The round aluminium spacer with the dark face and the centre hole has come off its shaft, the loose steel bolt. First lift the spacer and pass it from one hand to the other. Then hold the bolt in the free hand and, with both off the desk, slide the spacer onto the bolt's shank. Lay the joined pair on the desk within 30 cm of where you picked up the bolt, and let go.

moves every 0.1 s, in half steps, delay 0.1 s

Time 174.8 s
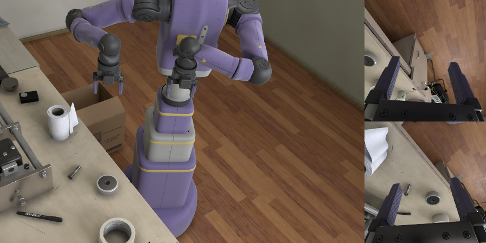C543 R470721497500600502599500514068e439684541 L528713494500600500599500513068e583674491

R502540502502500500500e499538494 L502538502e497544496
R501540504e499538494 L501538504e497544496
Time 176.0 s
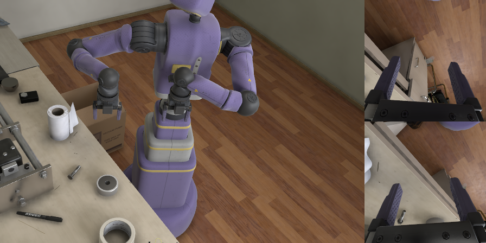C543 R470750496499600507599500513068e439711539 L528740494500600500599500513068e582704489

R500542502504500499500e498540490 L501538504e497548494
R502538502e500540490 L500534502e495546495
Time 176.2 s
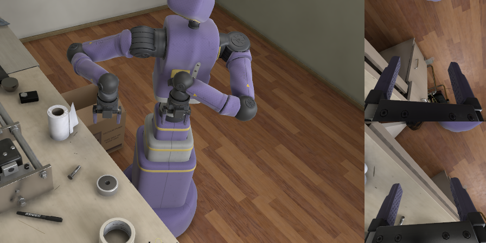C543 R470754497499600508599500513068e439715539 L528743494500600500599500513068e581710488

R502528502502500502500e500536490 L502526502e495538495
R501516504e499522492 L503516504e497524496
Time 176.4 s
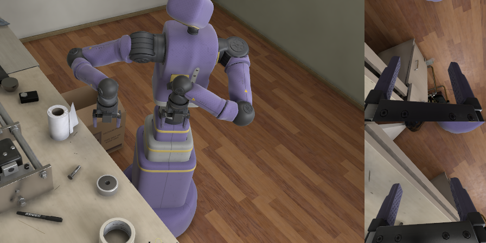C543 R470759496499600509599500513068e439720538 L528748494500600500599500513068e581715487

R501506504 Le498510498
hold
